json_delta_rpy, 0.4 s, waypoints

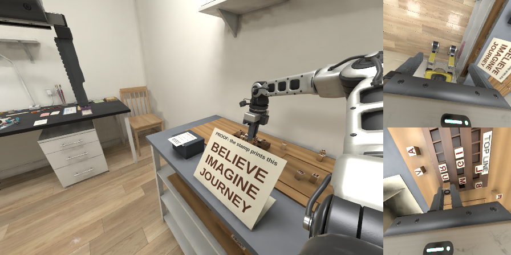R 365 -601 91, 0 0 -100, -1 -100 0, 17. L 341 5 356, 0 0 -100, 0 -100 0, 110. Base. Camera 112 -57 396, 71 -56 -43, -62 -78 0

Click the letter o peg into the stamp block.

{"right": {"position": {"x": -0.4, "y": 0.3, "z": -13.6}, "rotation": {"roll": -0.2, "pitch": 0.1, "yaw": 0.7}, "grip": 0.08}, "left": {"position": {"x": 0.0, "y": 0.0, "z": -0.1}}, "base": {"forward": 0.1, "left": 0.0, "turn_left": 0.0}}
